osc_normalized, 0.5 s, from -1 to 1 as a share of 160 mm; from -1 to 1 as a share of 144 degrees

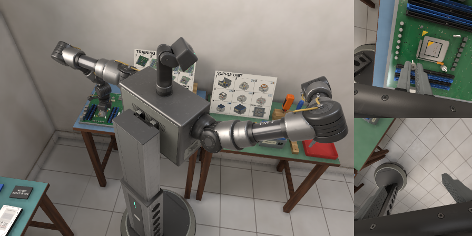R 400 -490 1267, 0 0 -100, 0 -100 0, 110. L 67 549 915, -6 9 -99, 82 57 0, 10. Base. Camera -523 -547 2129, 53 44 -73, 67 -74 4

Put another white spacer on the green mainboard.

[0.000, 0.000, 0.000, 0.000, 0.000, 0.000, -1.00, -0.001, -0.003, -0.063, 0.000, 0.000, 0.000, 0.86, 0.000, 0.000, 0.000]
